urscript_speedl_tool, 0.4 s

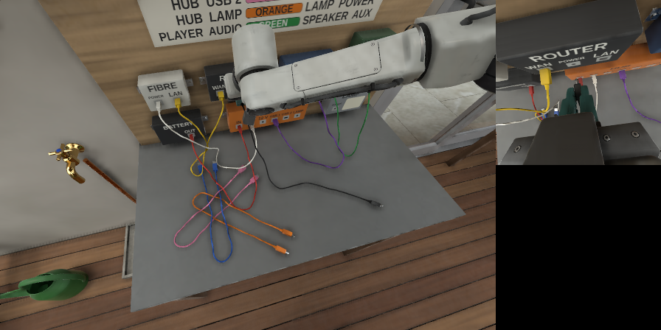R -18 375 466, -13 84 53, 97 0 25, 11. Base. Head -14 57. Camera 605, 0 84 54, 100 0 0

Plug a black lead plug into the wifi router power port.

speedl(in_tool([0.025, -0.003, 0.015, 0.00, 0.00, 0.00]), a=5)
rq_move(255)
set_base([0.000, 0.000, 0.000])
set_head([0.00, 0.00])
